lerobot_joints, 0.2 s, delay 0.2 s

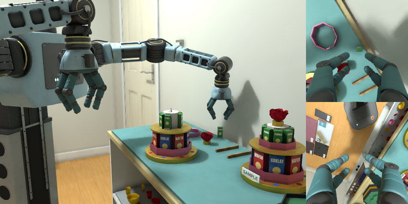R joints 99 66 -76 135 108 -103 3, 327 -202 277, 0 0 -100, 36 93 0, 35, tips 19 -26 131, 19 25 131, -19 26 131, -19 -26 131. L joints 98 42 -118 54 -82 80 22, 579 429 129, -5 19 -98, 98 21 -1, 34, tips 18 25 131, 19 -25 131, -19 -25 131, -19 25 131. Torso joints 667. Base. Camera 724 -737 398, -36 92 -18, 93 36 -2
{"right_j1.pos": 98.5, "right_j2.pos": 65.6, "right_j3.pos": -75.7, "right_j4.pos": 135.1, "right_j5.pos": 108.1, "right_j6.pos": -102.6, "right_j7.pos": 3.2, "right_grip.pos": 31, "right_thumb_x.pos": 18.5, "right_thumb_y.pos": -25.5, "right_thumb_z.pos": 130.9, "right_index_x.pos": 18.6, "right_index_y.pos": 25.4, "right_index_z.pos": 130.6, "right_middle_x.pos": -18.6, "right_middle_y.pos": 25.9, "right_middle_z.pos": 131.3, "right_ring_x.pos": -18.6, "right_ring_y.pos": -25.8, "right_ring_z.pos": 131.3, "left_j1.pos": 98.0, "left_j2.pos": 42.1, "left_j3.pos": -117.8, "left_j4.pos": 53.8, "left_j5.pos": -82.1, "left_j6.pos": 80.5, "left_j7.pos": 22.0, "left_grip.pos": 30, "left_thumb_x.pos": 18.5, "left_thumb_y.pos": 25.4, "left_thumb_z.pos": 131.0, "left_index_x.pos": 18.6, "left_index_y.pos": -24.8, "left_index_z.pos": 131.5, "left_middle_x.pos": -18.6, "left_middle_y.pos": -24.6, "left_middle_z.pos": 130.9, "left_ring_x.pos": -18.6, "left_ring_y.pos": 25.3, "left_ring_z.pos": 131.3, "t1.pos": 666.7, "forward.pos": 0.0, "left.pos": 0.0, "turn_left.pos": 0.0}

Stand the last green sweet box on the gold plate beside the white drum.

{"right_j1.pos": 98.5, "right_j2.pos": 65.6, "right_j3.pos": -75.7, "right_j4.pos": 135.1, "right_j5.pos": 108.2, "right_j6.pos": -102.6, "right_j7.pos": 3.2, "right_grip.pos": 31, "right_thumb_x.pos": 18.5, "right_thumb_y.pos": -25.0, "right_thumb_z.pos": 131.2, "right_index_x.pos": 18.6, "right_index_y.pos": 25.4, "right_index_z.pos": 131.1, "right_middle_x.pos": -18.6, "right_middle_y.pos": 25.6, "right_middle_z.pos": 131.4, "right_ring_x.pos": -18.6, "right_ring_y.pos": -24.8, "right_ring_z.pos": 130.8, "left_j1.pos": 92.8, "left_j2.pos": 38.9, "left_j3.pos": -117.8, "left_j4.pos": 47.1, "left_j5.pos": -81.9, "left_j6.pos": 77.3, "left_j7.pos": 22.8, "left_grip.pos": 31, "left_thumb_x.pos": 18.5, "left_thumb_y.pos": 25.8, "left_thumb_z.pos": 131.0, "left_index_x.pos": 18.6, "left_index_y.pos": -24.9, "left_index_z.pos": 131.4, "left_middle_x.pos": -18.6, "left_middle_y.pos": -24.9, "left_middle_z.pos": 131.0, "left_ring_x.pos": -18.6, "left_ring_y.pos": 24.6, "left_ring_z.pos": 131.6, "t1.pos": 666.8, "forward.pos": 0.0, "left.pos": 0.0, "turn_left.pos": 0.0}
